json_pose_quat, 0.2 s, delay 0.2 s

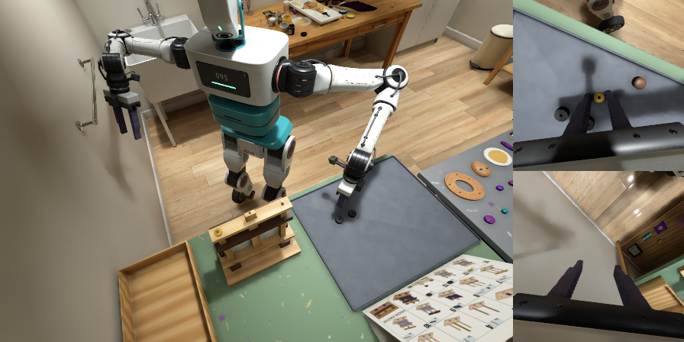R 375 -330 266, 35 0 -94, 0 100 0, 66. L 162 495 17, 0 0 -100, -99 13 0, 33. Base. Camera 715 474 906, -49 -33 -81, -47 88 -8
{"right": {"position": [0.375, -0.330, 0.266], "rotation": [0.176, 0.000, 0.984, 0.000], "gripper": 0.066}, "left": {"position": [0.162, 0.495, 0.017], "rotation": [0.001, -0.660, 0.751, -0.001], "gripper": 0.033}, "base": [0.000, 0.000, 0.000]}

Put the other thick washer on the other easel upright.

{"right": {"position": [0.375, -0.330, 0.265]}, "left": {"gripper": 0.013}}
